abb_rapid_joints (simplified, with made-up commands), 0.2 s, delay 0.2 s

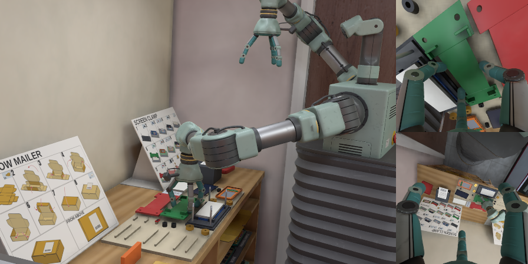R joints 132 9 -81 78 -106 143 113, 383 2 511, 0 0 -100, 0 100 0, 142, tips 0 -82 147, 71 41 147, -71 41 147. L joints 67 54 -78 101 -137 104 27, 481 314 33, 0 0 -100, 98 22 0, 68, tips 0 45 147, 35 -21 146, -35 -22 146. Torso joints 411. Base. Camera -282 1517 577, 51 -84 -20, -85 -53 6
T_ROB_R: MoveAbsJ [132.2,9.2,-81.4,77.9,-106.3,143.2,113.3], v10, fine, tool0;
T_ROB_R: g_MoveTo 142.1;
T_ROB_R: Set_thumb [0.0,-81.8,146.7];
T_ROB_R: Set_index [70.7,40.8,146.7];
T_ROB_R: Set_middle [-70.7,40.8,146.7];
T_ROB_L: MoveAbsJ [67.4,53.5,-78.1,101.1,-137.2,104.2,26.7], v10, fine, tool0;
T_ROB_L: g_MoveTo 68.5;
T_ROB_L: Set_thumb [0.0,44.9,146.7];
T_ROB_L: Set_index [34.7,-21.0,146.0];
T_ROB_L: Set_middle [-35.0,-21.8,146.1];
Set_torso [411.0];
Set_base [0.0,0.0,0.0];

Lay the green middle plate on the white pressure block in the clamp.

T_ROB_R: MoveAbsJ [132.2,9.2,-81.3,78.1,-106.3,143.2,113.5], v10, fine, tool0;
T_ROB_L: MoveAbsJ [74.5,56.7,-77.6,109.1,-135.3,112.4,27.4], v200, fine, tool0;
T_ROB_L: g_MoveTo 53.7;
T_ROB_L: Set_thumb [0.0,38.5,145.7];
T_ROB_L: Set_index [32.7,-15.8,145.6];
T_ROB_L: Set_middle [-33.6,-17.0,146.1];
Set_base [0.1,0.1,0.0];
